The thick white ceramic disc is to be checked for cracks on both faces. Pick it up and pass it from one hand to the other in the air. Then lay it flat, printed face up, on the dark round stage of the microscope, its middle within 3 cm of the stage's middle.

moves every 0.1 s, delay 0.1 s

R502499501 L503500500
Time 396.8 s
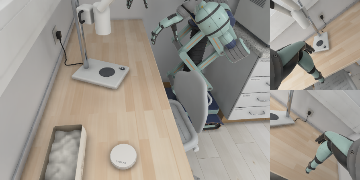C541 R508605574500600500400500491096t515488623i521606624m504606625r487607622e533568658 L543610466501600500599499512096t515512623i521394624m504394625r487393622e630614452

R502499500 L502499501t507496501i500497499m500499500
Lt537474501i501491496m500491499r500496499
Lt558443487i503475486m500478495r498487495
Lt551418467i505470479m500461483r496472485
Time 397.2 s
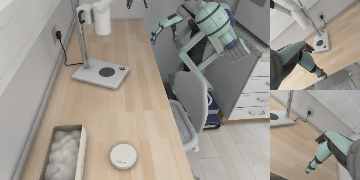C541 R509605574500600500400500490096t515488623i521606624m504606625r487607622e533568659 L543610466501600500599499512089t552489624i522385620m504384624r487388620e629614452

Lt511411453i505470475m500464479r496469480
Lt486438464i503484485
Li501492491m500491491r498489489
Lt487490495
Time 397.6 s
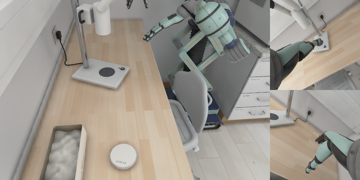C541 R509605574500600500400500490096t515488623i521606624m504606625r487607622e533568659 L543610466501600500599499512033t564401577i526359600m504348604r483357600e629614452

Lt492495498i500498497
L499502494500500501500r500499499
L495507484500499503500
L489513471499498505500t498499499
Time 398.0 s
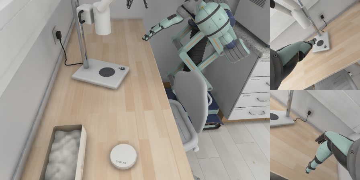C541 R509605574500600500400500490096t515488623i521606624m504606625r487607622e533568659 L541612463499600500599501512028t556397575i526360601m504347602r482355597e630616453

L483518459499497506500
L480521453499496507500
L480523451498495508500
L479523451498496508500
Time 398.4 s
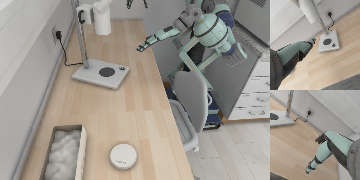C541 R509605574500600500400500490096t515488623i521606624m504606625r487607622e533568659 L533620445490600498598510518028t555396574i526359601m504347602r482355597e630622455

L479523450498496508500
L479522450498495508500
L480523451498494508500
L482523451498493507500
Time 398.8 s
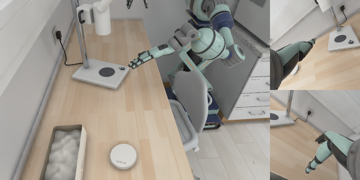C541 R509605574500600500400500490096t515488623i521606624m504606625r487607622e533568659 L523630423480598495595520524028t555396574i526359601m504347602r482355597e627623455

L485523450498490506500
L487523448498486506500
L488523449498483505500
L490525448498480503500
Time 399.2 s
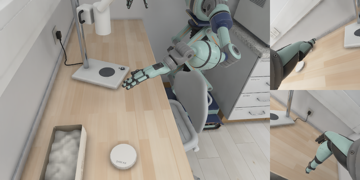C541 R509605574500600500400500490096t515488623i521606624m504606625r487607622e533568659 L516640402475596489588527540028t555396574i526359601m504347602r482355597e620622455

L492524448498476502500
L494523451499475502500
L495520457499476501500
L497517463499478501500
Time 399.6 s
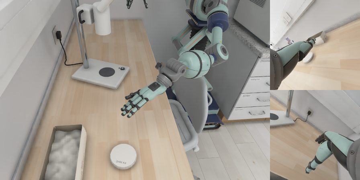C541 R509605574500600500400500490096t515488623i521606624m504606625r487607622e533568659 L513650380479596481569528566028t555396574i526359601m504347602r482355597e605622458

L498513473499483501500
L500508481499488500500
L501505487499491500500
L501502494499494500500
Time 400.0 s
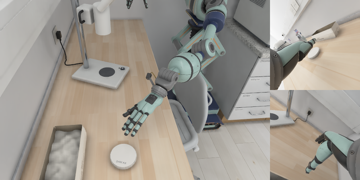C541 R509605574500600500400500490096t515488623i521606624m504606625r487607622e533568659 L512655370483596477556528578028t555396574i526359601m504347602r482355597e591617461

L502500501
hold
hold
hold
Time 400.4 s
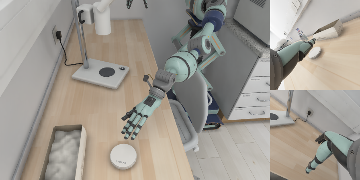C541 R509605574500600500400500490096t515488623i521606624m504606625r487607622e533568659 L512656369484596476554529579028t555396574i526359601m504347602r482355597e588615462

hold
hold
hold
Le493491502
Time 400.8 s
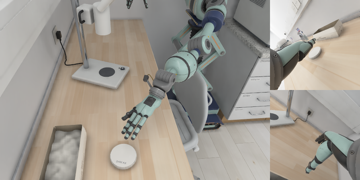C541 R509605574500600500400500490096t515488623i521606624m504606625r487607622e533568659 L512656369484596476554529579028t555396574i526359601m504347602r482355597e588615462

hold
Le493489501
hold
Le491491502
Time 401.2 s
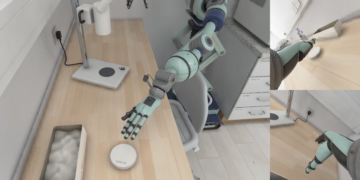C541 R509605574500600500400500490096t515488623i521606624m504606625r487607622e533568659 L512656369484596476554529579028t555396574i526359600m504347602r482355597e590613461

hold
Le489492503
L504499506
Le488493504
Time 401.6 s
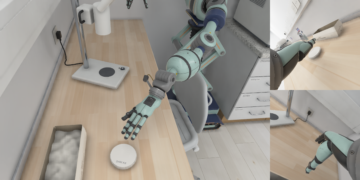C541 R509605574500600500400500490096t515488623i521606624m504606625r487607622e533568659 L512655368484596476554529579028t555396574i526359600m504347602r482355597e592610459

hold
Le487493505
L504499506501500500500
Le485494507
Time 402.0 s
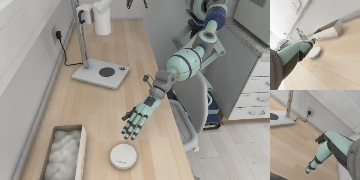C541 R509605574500600500400500490096t515488623i521606624m504606625r487607622e533568659 L512655368484596476554529579028t555396574i526359600m504347602r482355597e592607459

hold
Le486496507
hold
Le485497507
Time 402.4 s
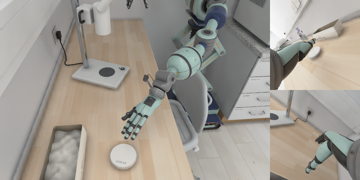C541 R509605574500600500400500490096t515488623i521606624m504606625r487607622e533568659 L512655368484596476554528579028t555396574i526359600m504347602r482355597e592604458

hold
Le485497507
hold
Le484498507
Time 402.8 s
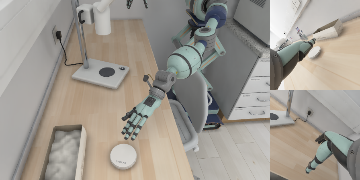C541 R509605574500600500400500490096t515488623i521606624m504606625r487607622e533568659 L512655368484596476554529579028t555396574i526359600m504347602r482355597e591602458

hold
L504498506500501500500
Le485501508
L505499506
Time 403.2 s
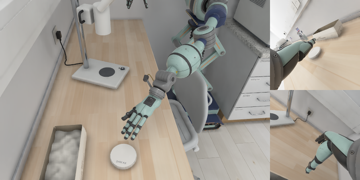C541 R509605574500600500400500490096t515488623i521606624m504606625r487607622e533568659 L512656369484596477554528579028t555396574i526359600m504347602r482355597e590600459

hold
Le486501507
hold
hold
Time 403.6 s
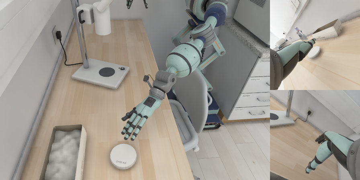C541 R509605574500600500400500490096t515488623i521606624m504606625r487607622e533568659 L512656368484596477554528579028t555396574i526359600m504347602r482355597e588598459

hold
hold
R502500500 L506499506
R502505500e498510499 L505503506e489511506
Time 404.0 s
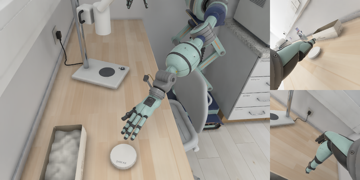C541 R509605574500600500400500490096t515488623i521606624m504606625r487607622e533568659 L512656368484596477554528579028t555396574i526359600m504347602r482355597e588598459

R502513500e498518499 L505511505e488520507
R501520500e498526499 L504519506e488529507
R501524500e498529499 L505523505e489533507
R501523500e498528499 L505523505e489531507
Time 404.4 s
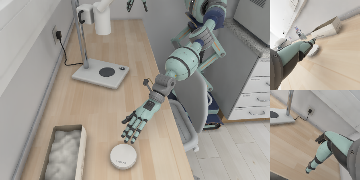C541 R508613574500600500400500490096t515488623i521606624m504606625r487607622e533575659 L512664368484596477554528579028t555396574i526359600m504347602r482355597e588606460

R502519500e499526499 L505518506e491527506
R502512500e499521498 L505509506e493519504
R502503500 L505501506
hold
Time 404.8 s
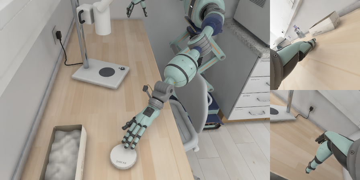C541 R509619574500600500400500490096t515488623i521606624m504606625r487607622e533582658 L512669368484596477554528579028t555396574i526359600m504347602r482355597e588612460

hold
hold
hold
L505498503497498501500
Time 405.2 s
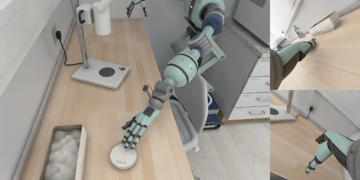C541 R509618574500600500400500490096t515488623i521606624m504606625r487607622e533582658 L512669368484596477554528579028t555396574i526359600m504347602r482355597e588612460

L507500503495497503500
L507500505
hold
hold
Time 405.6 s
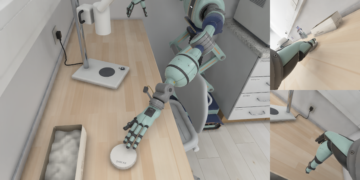C541 R509618574500600500400500490096t515488623i521606624m504606625r487607622e533582658 L513670368482594472551533579028t555396574i526359600m504347602r482355597e590609459

hold
hold
hold
L504500505
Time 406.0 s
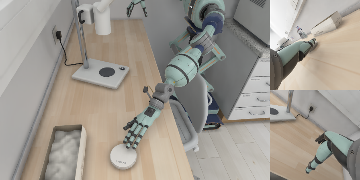C541 R509618574500600500400500490096t515488623i521606624m504606625r487607622e533582658 L513670368482594472552533579028t555396574i526359600m504347602r482355597e590609459

L504502505
L504504505
L504503505500501500500e493517504
L504504505
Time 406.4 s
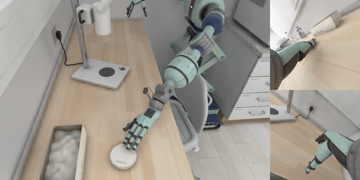C541 R508619574500600500400500490096t515488623i521606624m504606625r487607622e533582658 L512672368482595473552533579028t555396574i526358600m504347602r482355597e589612459

L507504504
L504503506500500501500i500499499
L504503506
L504503506i500499498
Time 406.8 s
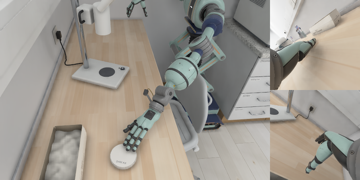C541 R509618574500600500400500490096t515488623i521606624m504606625r487607622e533582658 L513674367482594473552533579029t555396574i526357598m504346602r482355597e589614459

L504504505i501499498
L504505505501500499500m501501501
L504507506i501499498
L505508507i501499498
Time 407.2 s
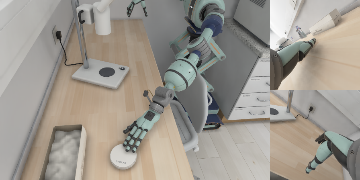C541 R509618574500600500400500490096t515488623i521606624m504606625r487607622e533582658 L512675367481594472552534578030t555396574i527356597m504345600r482354597e587618461

R500500499 L503497506501500499500i501499498m500502503
hold
Li500500499m500503503
L506498508i500499497m500501500
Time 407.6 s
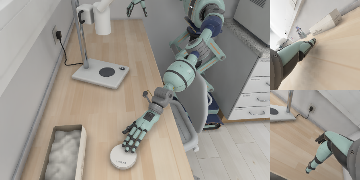C541 R508619574500600500400500490096t515488623i521606624m504606625r487607622e533582659 L511675366481594472552534578030t555396574i527357598m504346601r482355597e586618461

Li500499496m500501501
Li501498495m500502502
L506500507502500499500i501497494
L506500507i500500501
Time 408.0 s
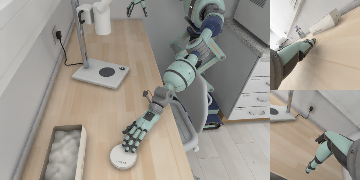C541 R508618574500600500400500490096t515488623i521606624m504606625r487607622e533582659 L512675367481594473552533579031t555396574i527355593m505346600r483355597e586618461

Li499502504m500503504
Li499502504m500503504
Li500501502r500501502
Li500501501m500504505
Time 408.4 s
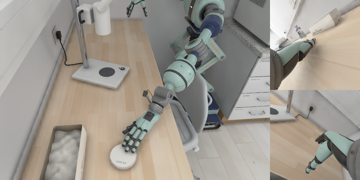C541 R509618574500600500400500490096t515488623i521606624m504606625r487607622e533582659 L512675367481594473552533579031t555396574i527356596m505345600r483354596e586619462

Li500501501
L504493508
L505486508500500499500
L507482508m500503503r499499498
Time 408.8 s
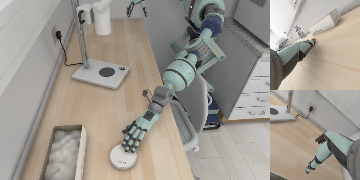C541 R508619574500600500400500490096t515488623i521606624m504606625r487607622e533582659 L511673367482595473552533579029t555396574i527356597m504348604r483355598e588616460

L509486509501500499500m500500499
L508492510502500499500m500498497r500498497
Lr500499498
L504499506r500498497
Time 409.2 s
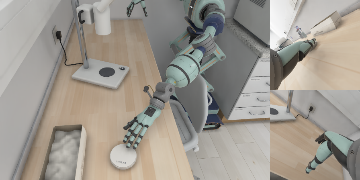C541 R509618574500600500400500490096t515488623i521606624m504606625r487607622e533582659 L513670368483595474553531579029t555396574i527357597m504348603r482356600e592610458

hold
Lr500498497
Lm500499500
hold
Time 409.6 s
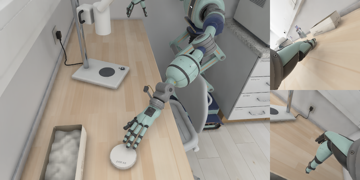C541 R508618574500600500400500490096t515488623i521606624m504606625r487607622e533582659 L513670369483595474553531579029t555396574i527357597m504347602r483358601e592610458

L504499505
L504502504m500500499
L504503504m500499498
L503504504m500499499
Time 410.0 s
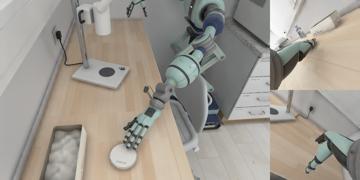C541 R508618574500600500400500490096t515488623i521606624m504606625r487607622e533582659 L513671368483595474553531579030t555396574i527357597m504346601r483358601e591611458

L503503504m500500501
L503504504
L504503504
L504504505501500500500r500498498
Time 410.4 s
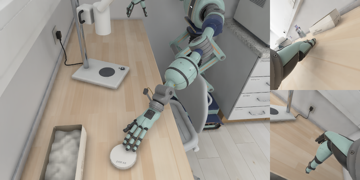C541 R508618574500600500400500490096t515488623i521606624m504606625r487607622e533582659 L513673368483595474553531579030t555396574i527357597m504346602r483357600e589615459

L504505506r500498497
L505506506m500503502r499498497
L506506507m500503503r499499498
Lm500502501
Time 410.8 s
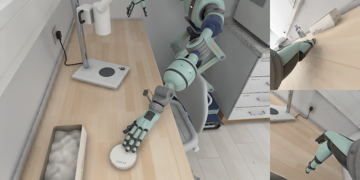C541 R509618574500600500400500490096t515488623i521606624m504606625r487607622e533582659 L512674367482595474552532579030t555396574i527356596m505345601r483355598e587618461

R501500499 L505498506500500500500m500502502r499500498
Lr499500498
Lr499500498
Lm500502503r499499497
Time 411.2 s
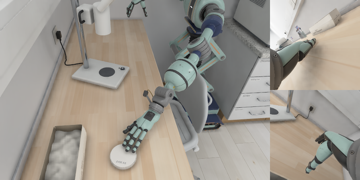C541 R508619574500600500400500490096t515488623i521606624m504606625r487607622e533582659 L512675367482594472552533578030t555396574i527356597m504346601r482355598e588617460

Lr499499496
L505499506r499498495
L505500506r499498495
L506502508r501500500
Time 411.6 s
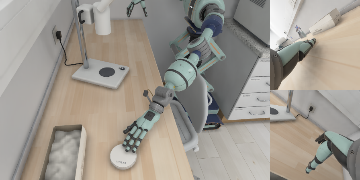C541 R509619574500600500400500490096t515488623i521606624m504606625r487607622e533582659 L512675367482594473552533579030t555396574i527356597m505346601r482354595e588617460

L507505509m500503503r501500502
L507507509
L506508508m499505506r500502503
L506508508i499503504m499506507
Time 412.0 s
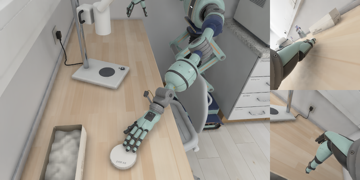C541 R509618575500600500400500490096t515488623i521606624m504606625r487607622e533582659 L513676367481594472552534578033t555396574i527354593m505343597r482352594e589616459

L506510508i499504505r500504505
L506511508m499508509
L506512509
L507513509i499506507m499510512r500506507
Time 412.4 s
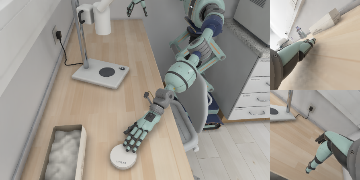C541 R509618575500600499400500490096t515488623i521606624m504606625r487607622e533582659 L513677367480593470552536578034t555396574i527353592m504342596r482351592e588618460

L507513510i499507508m499511513
L507514510m499512514r500507508
L508515511i499508509m499511513
L508516511m499512513r500509511
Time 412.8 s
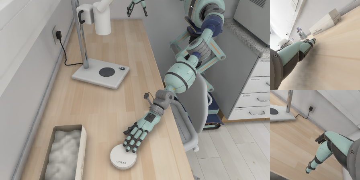C541 R509618575500600499400500490096t515488623i521606624m504606625r487607622e533582659 L512678367478592468551539577034t555396574i527353592m504342596r482351592e588620461

L508515513i500508510m499513514r501510512
L510515517i500509510m499515516r501511513
L513513523509499494500i500510511m500514515r501510512
L517509529512499491500i500511513m500515516
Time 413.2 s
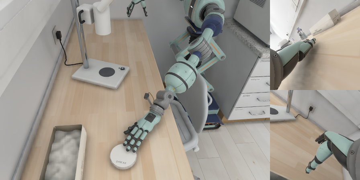C541 R509618575500600500400500490096t515488623i521606624m504606625r487607622e533582659 L513678368479593469551538577034t555396574i526352591m504341595r482350591e591615459

L521505535516499489500i500514516r501512513
L523502539518500487500i500515516m500517518r501513515
L524501540520500486500i501514515m500518519r502513515
R500500497 L524501539520500485500i501515515m501519520r502514515
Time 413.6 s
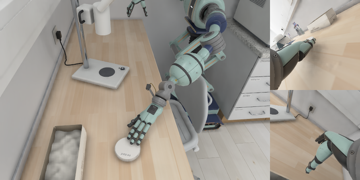C541 R509618575500600500400500490096t515488623i521606624m504606625r487607622e533582659 L518673380487598484553520582033t555396574i526354593m504342595r481351593e603605454

L524500536520501483500i501515515m501520520r502517517
L523499533520501483500i501516515m501521521r503517517
L524499531521501483500i501515514m501521521
L524499529521501483500m501522521r503515514
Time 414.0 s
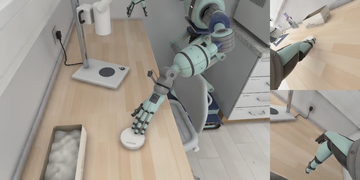C541 R509618575500600500400500490096t515488623i521606624m504606625r487607622e533582659 L523667393500600503554498584030t555396574i527359599m504344598r482355598e610601452

L523500529520501483500i500513512m501522521r502514513
L523503530518500486500m501524521
L522506527514500489500i499510508m501524521r502511509
L520509521511500491500i499506505r502510508
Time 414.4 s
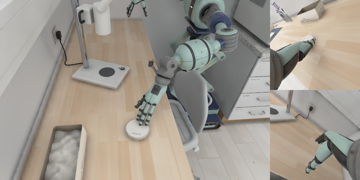C541 R509618575500600500400500490096t515488623i521606624m504606625r487607622e533582659 L528662403509598515554482582025t555396574i527364605m504347602r483361604e615601451

L516511515m502522519r502509507
L513512510r501505505
Li499502501r501504504
Li499500500m502521518r500503503
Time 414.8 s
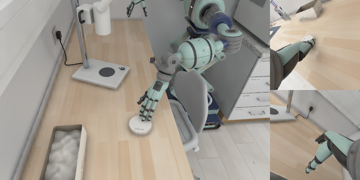C541 R509618575500600500400500490096t515488623i521606624m504606625r487607622e533582659 L530661407511598517554480582025t555396574i527365605m504347603r484362605e617601451

Li498499499m502521517
L510509503r500502502
L509498503i499498498r500501501
L507486498507503495500i499499499r499500500
L502475486503510495500i501494494r499496495
